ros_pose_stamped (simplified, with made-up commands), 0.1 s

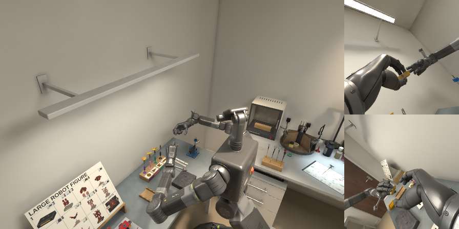R 473 -191 1063, -47 86 -20, 88 48 0, 54, tips 15 12 124, 24 81 125, 6 82 125, -10 40 66, -21 39 60. L 448 -78 1028, 47 -86 -22, -8 21 -97, 12, tips 15 -34 124, 24 -61 125, 6 -61 125, -10 -42 56, -22 -42 51. Base. Camera -230 941 1961, 50 -72 -48, -82 -57 0
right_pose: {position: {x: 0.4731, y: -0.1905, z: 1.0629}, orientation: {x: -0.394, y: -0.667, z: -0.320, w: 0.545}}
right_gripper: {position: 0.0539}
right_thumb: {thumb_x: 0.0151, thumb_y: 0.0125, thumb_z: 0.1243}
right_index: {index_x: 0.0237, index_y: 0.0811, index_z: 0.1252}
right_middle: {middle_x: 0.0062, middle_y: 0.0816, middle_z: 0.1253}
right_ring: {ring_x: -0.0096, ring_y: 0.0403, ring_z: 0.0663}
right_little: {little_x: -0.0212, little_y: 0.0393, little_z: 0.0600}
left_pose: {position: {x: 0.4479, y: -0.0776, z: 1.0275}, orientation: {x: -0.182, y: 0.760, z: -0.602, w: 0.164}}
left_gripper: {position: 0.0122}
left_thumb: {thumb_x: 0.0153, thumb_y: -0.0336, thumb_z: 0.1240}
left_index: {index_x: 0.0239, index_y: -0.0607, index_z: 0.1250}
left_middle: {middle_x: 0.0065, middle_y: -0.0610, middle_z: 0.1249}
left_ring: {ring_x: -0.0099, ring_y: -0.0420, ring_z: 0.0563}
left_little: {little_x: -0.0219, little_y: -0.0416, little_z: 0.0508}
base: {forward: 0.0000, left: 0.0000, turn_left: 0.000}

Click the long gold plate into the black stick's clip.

right_pose: {position: {x: 0.4798, y: -0.1561, z: 1.0593}, orientation: {x: -0.370, y: -0.626, z: -0.348, w: 0.592}}
right_gripper: {position: 0.0535}
right_thumb: {thumb_x: 0.0150, thumb_y: 0.0128, thumb_z: 0.1243}
right_index: {index_x: 0.0238, index_y: 0.0818, index_z: 0.1255}
right_middle: {middle_x: 0.0062, middle_y: 0.0815, middle_z: 0.1253}
right_little: {little_x: -0.0204, little_y: 0.0388, little_z: 0.0598}
left_pose: {position: {x: 0.4433, y: -0.0704, z: 1.0483}, orientation: {x: -0.184, y: 0.711, z: -0.656, w: 0.176}}
left_gripper: {position: 0.0000}
left_thumb: {thumb_x: 0.0167, thumb_y: -0.0406, thumb_z: 0.1220}
left_index: {index_x: 0.0226, index_y: -0.0576, index_z: 0.1238}
left_middle: {middle_x: 0.0063, middle_y: -0.0576, middle_z: 0.1237}
left_ring: {ring_x: -0.0100, ring_y: -0.0426, ring_z: 0.0557}
left_little: {little_x: -0.0216, little_y: -0.0416, little_z: 0.0506}
base: {forward: -0.0001, left: 0.0001, turn_left: 0.000}
